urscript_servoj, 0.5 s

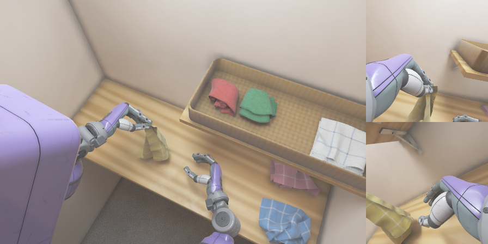R joints 12 12 -6 93 79 -37 7, 467 -59 892, 16 94 -31, 99 -16 0, 35, tips 15 22 124, 21 72 126, 4 72 126, -13 73 122. L joints 22 12 -12 136 12 -76 59, 463 81 1068, 38 -61 -69, -91 -38 -16, 0, tips 15 -40 125, 22 -50 126, 4 -47 126, -13 -47 122. Torso joints 505. Base. Camera 183 -213 1748, 42 26 -87, 44 -90 -5
servoj([0.2179, 0.2164, -0.1086, 1.6268, 1.3839, -0.6533, 0.1159]) # right
rq_move(162) # right
set_thumb([0.015, 0.022, 0.124]) # right
set_index([0.021, 0.072, 0.126]) # right
set_middle([0.004, 0.072, 0.126]) # right
set_ring([-0.013, 0.073, 0.122]) # right
servoj([0.3839, 0.2164, -0.2024, 2.3749, 0.2126, -1.3271, 1.0228]) # left
rq_move(255) # left
set_thumb([0.015, -0.040, 0.125]) # left
set_index([0.022, -0.050, 0.126]) # left
set_middle([0.004, -0.047, 0.126]) # left
set_ring([-0.013, -0.047, 0.122]) # left
set_torso([0.505])
set_base([0.000, 0.000, 0.0000])

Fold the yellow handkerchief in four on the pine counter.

servoj([0.2180, 0.2164, -0.1085, 1.6260, 1.3848, -0.6533, 0.1151]) # right
rq_move(161) # right
servoj([0.3063, 0.2225, -0.0840, 2.3232, 0.4480, -1.1371, 1.0250]) # left
rq_move(254) # left
set_thumb([0.017, -0.060, 0.117]) # left
set_index([0.020, -0.038, 0.121]) # left
set_middle([0.005, -0.041, 0.123]) # left
set_ring([-0.013, -0.047, 0.121]) # left
set_base([0.000, 0.000, -0.0001])
